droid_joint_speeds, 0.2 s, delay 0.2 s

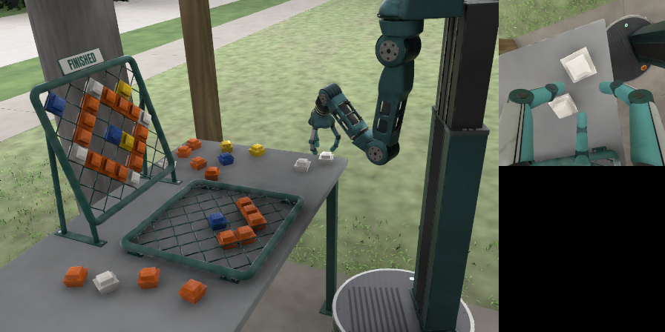R joints 38 -1 134 -17 -97 -160, 302 -213 82, 0 1 -100, -41 91 0, 62, tips 0 -39 152, 34 20 152, -34 20 152. Torso joints 645. Base. Camera 335 1429 803, 14 -89 -43, -99 -12 -7

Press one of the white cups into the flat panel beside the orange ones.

[0.13, -0.03, -0.09, 0.06, 0.14, -0.03, 0.58, 0.000, 0.000, 0.000, 0.000, 0.000, 0.000, 0.000, 0.000, 0.000, 0.000, 0.000, 0.000, 0.00]
